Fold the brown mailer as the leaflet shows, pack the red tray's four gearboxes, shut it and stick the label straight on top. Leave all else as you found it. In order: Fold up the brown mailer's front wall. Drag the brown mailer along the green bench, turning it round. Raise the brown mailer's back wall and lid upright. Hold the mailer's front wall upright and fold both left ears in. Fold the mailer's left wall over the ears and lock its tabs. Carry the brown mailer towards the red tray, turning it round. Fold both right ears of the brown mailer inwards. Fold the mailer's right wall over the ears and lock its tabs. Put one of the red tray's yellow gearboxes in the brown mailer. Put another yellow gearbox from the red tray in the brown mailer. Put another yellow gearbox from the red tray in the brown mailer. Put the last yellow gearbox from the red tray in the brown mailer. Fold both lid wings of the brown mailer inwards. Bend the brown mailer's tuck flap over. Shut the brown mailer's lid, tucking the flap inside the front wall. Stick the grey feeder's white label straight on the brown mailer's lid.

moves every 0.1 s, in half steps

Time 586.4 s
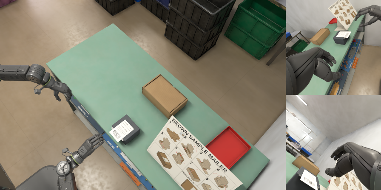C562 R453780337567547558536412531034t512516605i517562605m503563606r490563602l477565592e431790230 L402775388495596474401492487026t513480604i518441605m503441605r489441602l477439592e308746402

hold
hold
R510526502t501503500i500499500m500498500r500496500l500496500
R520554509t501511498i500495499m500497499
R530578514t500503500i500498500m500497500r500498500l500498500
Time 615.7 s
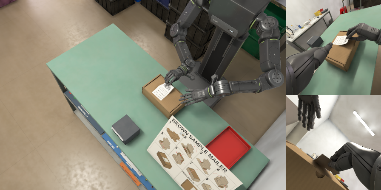C562 R546796428433545441466411470000t513535604i518542606m503544605r490538601l477540592e571797536 L581787402504596527599492514024t547413563i522382585m504371585r485378582l466396570e675751410

R487464490492500509500
R483462488490500510500
R481460484488500511500 Li500501500
R476460481490500513500 Li500498497
R473460477488500514500
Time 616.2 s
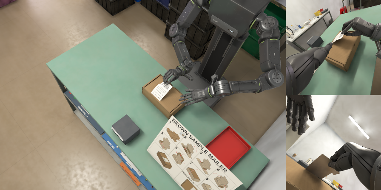C562 R542788424430536438473407476000t513535604i518542606m503544605r490538601l477540592e568794533 L581787402504596527599492514023t547413563i522383586m504371585r485378582l466396570e675751410

R472462479488500514500
R473460480490500513500
R480456487492500509500t504516494i498489496
R490458493
R496468498
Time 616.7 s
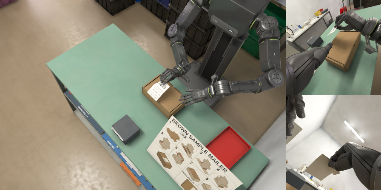C562 R537779420428526436481403483000t513535604i517542606m504544605r490538601l477540592e566791528 L581787402504596527599492514024t547413563i522382585m504371585r485378582l466396570e675751410

hold
hold
hold
hold
R513516510503510498500
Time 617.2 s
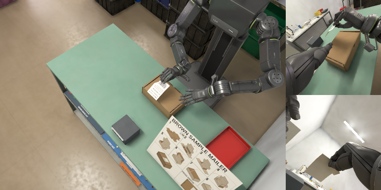C562 R537777419428526436481403483000t513535604i517543606m503544605r490538601l477540592e565790528 L581787402504596527599492514024t547413563i522382585m504371585r485378582l466396570e675751410

R525532517505518494500
R529542519507518492500
R524536519506510491500 Li500501500
R520530517506504491500 Li500498497
R519522518507502492500 L500498503
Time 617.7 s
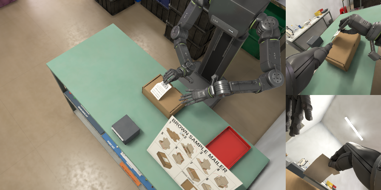C562 R542785423424532443474405481000t513535604i517543606m503544605r490538601l477540592e571794528 L581787402504596527599492514023t547413563i522383586m504371585r485378582l466396570e675751410

R516518515505500494500e504506509 Li501496495
R514516512
R513516510502500496500
R510518510504500495500
R510518510505500494500
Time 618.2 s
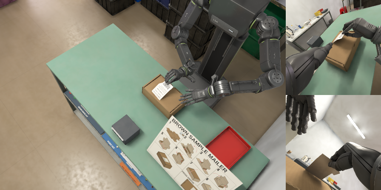C562 R545789425425537445470407478000t513535604i517543606m503544605r490538601l477540592e573795530 L581787402504596527599492514024t547413563i522382584m504371585r485378582l466396570e675751410

R510520510505500494500 Li500501500
R510524510506500491500 Li500498497
R511530512506500491500
R510530510507500490500
R509526508506500491500
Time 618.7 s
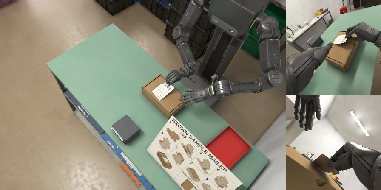C562 R547795427428544446465410474000t513535604i517543606m503544605r490538601l477540592e575797532 L581787402504596527599492514024t547413563i522382585m504371585r485378582l466396570e675751410

R505516506
hold
hold
hold
R497490500500500503500
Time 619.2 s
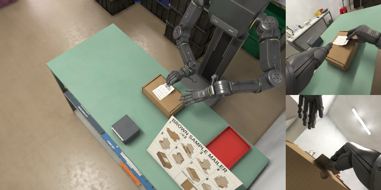C562 R548797427429547447462412472000t513535604i517543606m504544605r490538601l477540592e576798533 L581787402504596527599492514024t547413563i522382585m504371585r485378582l466396570e675751410

R493480498496500505500
R488470494494500509500t503516493m500496498
R487466492493500510500
R482462489491500512500
R478460487490500513500 Li500501500
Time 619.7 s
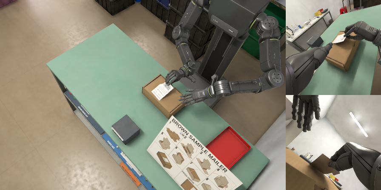C562 R546792425426540446468409476000t513535604i517543606m503544605r490538601l477540592e574796531 L581787402504596527599492514024t547413563i522382585m504371585r485378582l466396570e675751410

R472460483490500513500 Li500498497
R471460481490500513500
R470460480490500513500
R472460483490500513500
R479458488493500510500
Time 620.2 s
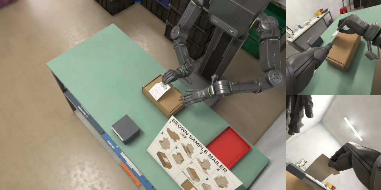C562 R540784421423530443476405482000t513535604i517543606m503544605r490538601l477540592e570792526 L581787402504596527599492514024t547413563i522382585m504371585r485378582l466396570e675751410

R488458494
R496468498
hold
R500494503
hold
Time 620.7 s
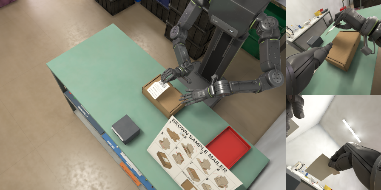C562 R538777420422526443479403484000t513535604i517543606m503544605r490538601l477540592e569791525 L581787402504596527599492514024t547413563i522382585m504371585r485378582l466396570e675751410

hold
R508516511502496496500
R517532520504492495500e493510525
R521540524506492491500
R518538521506496491500
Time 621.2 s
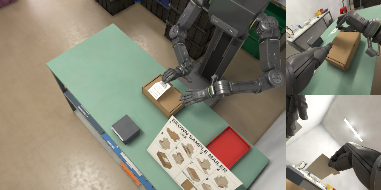C562 R540782422425529441477404482000t513535604i517543606m503544605r490538601l477540592e568792528 L581787402504596527599492514024t547413563i522382585m504371585r485378582l466396570e675751410

R519530518506498491500 Li500501500
R518522517505500494500 Li500498497
R518516517505500496500
R514516515505500496500t502515494i499488495m500497499
R511516512504500495500
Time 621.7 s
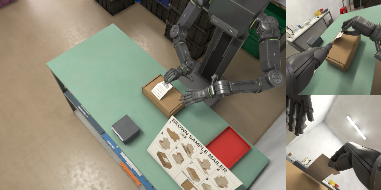C562 R543787425427535441473406478000t513535604i517543606m503544605r490538601l477540592e570795532 L581787402504596527599492514024t547413563i522382585m504371585r485378582l466396570e675751410

R510518510505500494500
R510518510505500494500
R510520510505500494500
R510524510504500492500
R510530510506500491500
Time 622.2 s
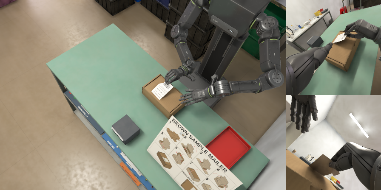C562 R546791426429540443469408475000t511535604i514543605m503544605r490538601l477540592e572797533 L581787402504596527599492514024t547413563i522382585m504371585r485378582l466396570e675751410

R510530510506500491500
R507526510507500492500
R506516508505500494500i502487495
hold
hold
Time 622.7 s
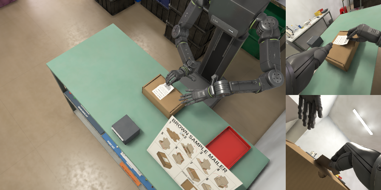C562 R548797428431547445463412471000t512535604i516542605m503544605r490538601l477540592e574798535 L581787402504596527599492514024t547413563i522382585m504371585r485378582l466396570e675751410

Li500501500
Rt503516493i500489495 Li501498497
L495500504500502500500
L470510507496514501500
L443520510494526502500i500497496
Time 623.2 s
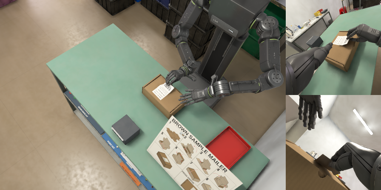C562 R548797428431547445463412470000t512535604i516543605m503544605r490538601l477540592e574798535 L581787402505596527599492513024t547413563i522382585m504371585r485378582l466396570e673751410

L421528514491536502500
L412530516491538502500
L410530517490540503500
L412532518490540503500
L420538527490540503500
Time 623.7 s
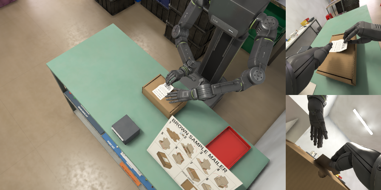C562 R548797428431547445463412470000t512535604i516543605m503545605r490538601l477540592e574798535 L564794404510598520599493487024t547413563i522382585m504371585r485378582l466396570e650752416

L432544536490536503500
L457544529492526503500
L480540517
L496532505
L502528503
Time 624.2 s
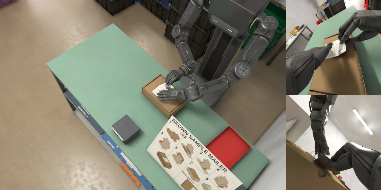C562 R547797428431547445463412471000t512535604i516543605m503545605r490538601l477540592e574798535 L553803409511598513594494467024t547413563i522382585m504371585r485378582l466396570e636754425

Li500501500
L502508503i500498497m500500501
Lr500502502
Rt502511496i501489496m501497499 L501502502499500498500
R498496501t501504499i501497499m500499500 Lm499501501r500502501
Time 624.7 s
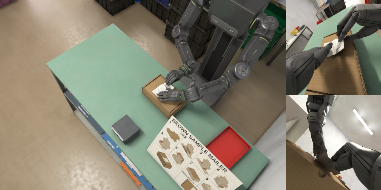C562 R547797428431547445463412470000t512535604i516543606m503544605r490538601l477540592e574798535 L553806409510599513594495467025t547413563i522382585m504370584r485378582l466396570e636755425

R497494500t500499500i499500500m500501500r500501500 Lm499502502r500501500
R496490498t500499500i499502500m500502500r500502500l500502500
R496490498t500502500i499500500m500499500r500499500l500499500 Lm499501501r500501501
R497490500t500501500i500501500m499500500r500500501l500501500 L502502503m499502502r500500501
R498490501t500500499i499505501m500502500r500502500l500502500 Lm498501500
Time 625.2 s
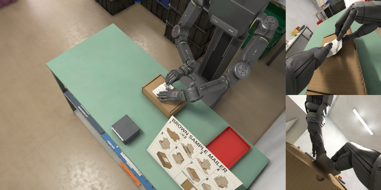C562 R547796428431547445463412470000t512533605i515544606m503545605r490539602l477540592e574798534 L553805409510599513594495467024t547413563i522382585m504371586r485379582l466396570e636755425

R506492508t500493499i499511499m500508500r500513501l499512501 Lm498502501
R516492515t500487499i501516497m500511500r500514500l499518501 Lm498501500
R525492524t500487499i502512499m500509500l500514500 Lm498502501
R531490529t500496499i502501500m501500500r500503500l500503499 Lm496501499r499500500
R547482540t500495499i501501501m501503500r499506500l500503499e509510528 Lm495501499
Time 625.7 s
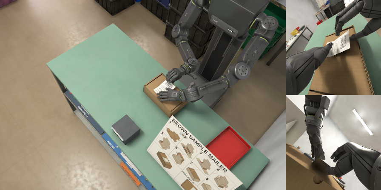C562 R550794430431547445463412470024t513519604i517557605m503555605r490553602l477556592e574799537 L553805409510599513594495467024t547413563i522382585m506371586r486378582l466396570e636755425

R557478553500498500500t500495499i501502500m500504500r499507500l500505499e509512538 Li500501500m495500498
R533488555506488495500t500488499i501510500m500511500r500511500l500511500 Li501498497m494500498
R498504551514476489500t500488499m500509500r500510500l500509500 Lm494499496
R470516547520468487500l500506500
R461520544520464487500r500503500 Li500497496m495499495r501500500
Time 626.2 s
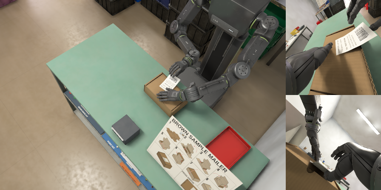C562 R554793441440554441463416460045t513507603i518565605m503565605r490566602l477567592e570799549 L553806409510599513594495467025t547413563i522382585m502369583r485377581l466396570e636754425

R457520537519462486500t500499501 Lm497500496
R456520528521462484500t499501501 Lm499500498
R452518516521462485500t499503501 Lm502501503
R449518505522462486500t499504501 Lm504501505r499501501
R448518497521462485500t499505501 Lm503502505
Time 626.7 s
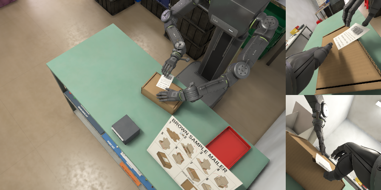C562 R545799446464569437469428438046t513507604i518565605m503566605r490566602l477568592e554789562 L553806409511599513594494468025t547413563i522382585m501369581r484376580l466396570e636754425

R448518491519464486500t499505501 Lm503502503r501502502
R461526491514476489500t499505500 Lm502502503r501503503
R476534495t499504500 Lr502503503
R492538499503496498500t499503500 Li500501500m501502503
R500534500e509510496 Li500498497m500502503r500503503
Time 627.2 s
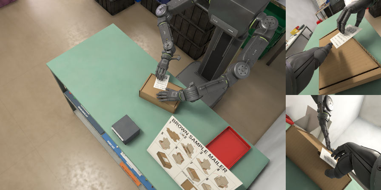C562 R538805444480577439476436427040t512513604i518565605m503566605r490566602l477568592e546781563 L553806409510599513594494467025t547413563i522382585m504370583r486378581l466396570e636754425

R503520500t501500500e505506496 Lm500502504r500502502
Lm500503504r500502502
Lm501504504
Rm500496500 Lm501504505r500501502
Ri500497500m500495500
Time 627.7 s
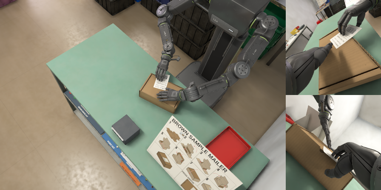C562 R538807445479576438476435428042t513513605i518568605m503569605r490566602l477568592e547782563 L553806409510599513594494468025t547413563i522382585m504370584r485379581l466396570e636754425

Lr500502503
Rm500494500e484484492
Ri500496500e470466487
Rm501493500e458448481
Ri500496500m501493500e456442478
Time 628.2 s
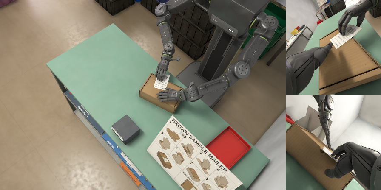C562 R539807444479576438476435428042t513513604i518567605m503569605r490566602l477568592e543777562 L553805409510599513594495468024t547413563i522382585m504370585r485379582l466396570e636754425

Ri500496500m501492500e458438474
Ri500496500e463442473
Rm501491500
Ri500496500 Lm500503503
R502510499 Li500501500
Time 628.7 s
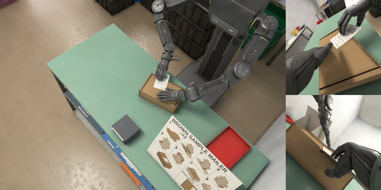C562 R538806444479576438476435428041t513513604i518566605m503568606r490566602l477568592e536768559 L553805409510599513594495468024t547413563i522382585m504370585r485379582l466396570e636755425

Ri500496500m500491499 Li501498497m500503502r500501501
Rm500490499
Lm500504503
Ri500496500 L511494504500496497500i500497496
L525476514500490497500m500502502e552498469
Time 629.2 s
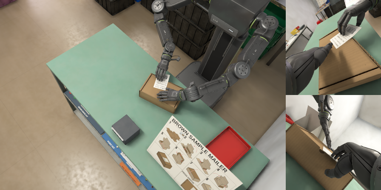C562 R538806444479576438476435428041t513513604i518566606m503567606r490566602l477568592e536767559 L553805409510599513594494468024t547413563i523382585m504371585r485378582l466396570e636755425

Rm501490499 L546468525500484497500
Ri499496499 L563474538500480500500m500500501r500500499
Rm500489498 L575486544502478499500m500499500r500499499
L579494549503478500500m500499499
L576502548503478500500m500499499
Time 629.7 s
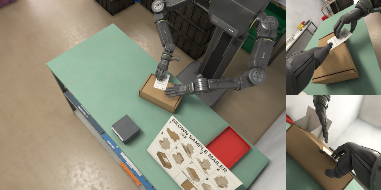C562 R538806444479576438476435428040t513513604i517565605m503567605r490566602l477568592e536767559 L566801416509599513598493482024t547413563i522382585m504372586r485378582l466396570e657757415

L570514548503480500500
Ri500497500 L556522538503482500500
Rm501489498 L532524523
Ri501497500 L513522510i500501500
L502520503i500498497
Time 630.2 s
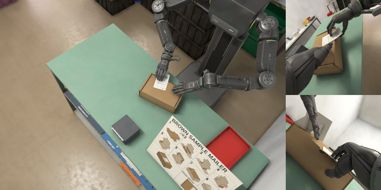C562 R538806444479576438476435428040t513513604i517565605m503567605r490566602l477568592e536767558 L576805423507599515600494493024t547413563i522382585m504371586r485378582l466396570e670760414

Rm501488498 L500516500
hold
hold
hold
Lm499501502
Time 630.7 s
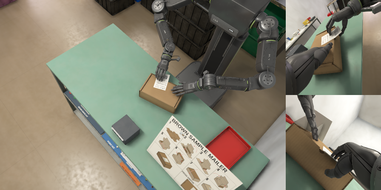C562 R538806444479576438476435428040t513513604i518565605m504567605r490566602l477568592e536767558 L576807423506599515600495493025t547413563i522382585m504370584r486378581l466396570e670760414

Ri500498499 Lr499501501
Lm499502503
Rm500487497 Lm499501501
R503504500 Lm498501501
R503490500i499498500
R502482503496500501500t500502500i500499501m500495499r500495500l500496500e495490504 Lm498502502r499502502
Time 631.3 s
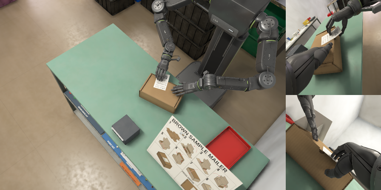C562 R538806444479576438476435428040t513513604i518565605m503566605r490566602l477568592e536767558 L576807423506599515600495493025t547413563i522382585m504370584r486378581l466396570e670761414

R506482511482500506500t500508499i500497500m500499499r500494500l500494500
R509488516470498510500t500510499i500496500m500503501r500496500l500496500 Lm498503503
R511494522461498511500t500510499i500495500m500501501l500499500 Li500501500
R511498522460498513500t500500501i500497501m500497501r500498500l500498500 Li500498497m498503503r498502502
R511500522458500514500t500501500i500499500m500499500
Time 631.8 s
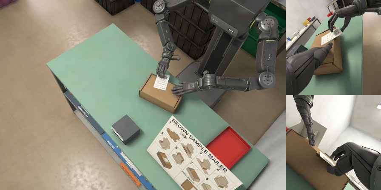C562 R540803447476561425481421442025t513523604i518559605m503561605r490561602l477563592e541774564 L576807423506599515600495493024t547413563i522383586m504371585r485378582l466396570e671760414

R510500517464498512500t500497501i500499500m500499500 L501504502i501496495m498503504
Rm500498500
R505500504 Lr499502502
hold
Li500501500
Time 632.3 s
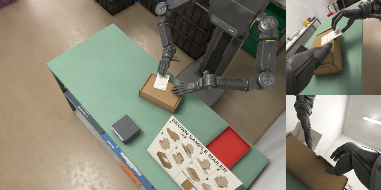C562 R541803449474547416486412455026t513520605i518558605m503559605r490559602l477561592e544779566 L576806423506599515600495493024t547413563i522382584m503371585r485379582l466396570e670760414

Li500498497m498503503r500502503
Lr500501502
Lm499503503
hold
R503498500
Lr500502502
hold
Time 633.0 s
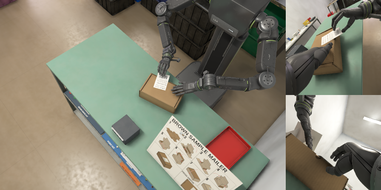C562 R541802448474547416486412455025t513520605i518558605m503558605r490559602l477561592e544779566 L576806423506599515600495493024t547413563i522382585m504371585r485378582l466396570e671760414

R500500500
Lr499501501
Rt500503500i500498500m500498500r500498500l500498500
R503502500500502500500t500504499m500499500r500497500l500497500
R503506500t500509498i500496499m500498499r500494500l500494500 Lm499503504
R503506500t500504500i500496500m500496500r500497500l500496500
Ri500496500m500496500r500495500l500495500 Li500501500
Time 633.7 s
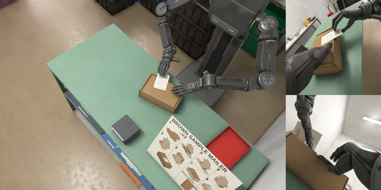C562 R541803448473547416485412455016t513527604i518554605m503556605r490554602l477556592e545779566 L576806423506599515600495493024t547413563i522382585m504371585r485378582l466396570e671760414

Rt500501501i500497501m500496501r500495500l500495500 Li500498497m498502502
Rt500503500i500496500m500495500r500495500l500495500 Lm498503503
Rt500504500i500495500m500495500r500495500l500495500
Rt500505500i500494500m500495500r500495500l500495500 Lm499504504
Rt500504500i500495500m500495500r500495500l500495500
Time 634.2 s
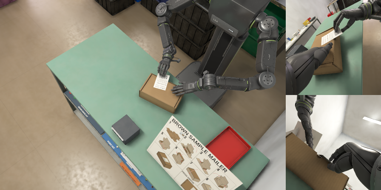C562 R541803448473547416485412455007t513529605i518549605m503549605r490548602l477549592e545779566 L576806423506599515600495493024t547413563i522382585m504371585r485378582l466396570e671760414

Rt500505500i500494500m500495500r500495500l500495500
Rt500505500i500497500m500495500 Lr500501501
Rt500502499i500497499m500499499r500496500l500496500
R500502500t500508497i499495497m500498498r500498499
R500502500500502500500t501514494i499493497m501497498r500497499
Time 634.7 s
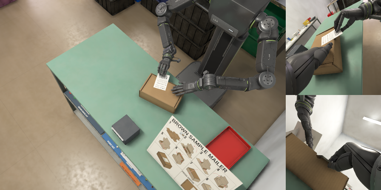C562 R541803448473547416485412455000t513532605i518544606m503545605r489543603l477542592e545779566 L576806423506599515600495493024t547413563i522382585m504371585r485378582l466396570e670760414

Rt501516493i499493496r501497498
Rt501514494
R500502500500500500500i500492496m500496498 Lm498504505
Rt501512495i500491496 Lr500502501
Li500501500
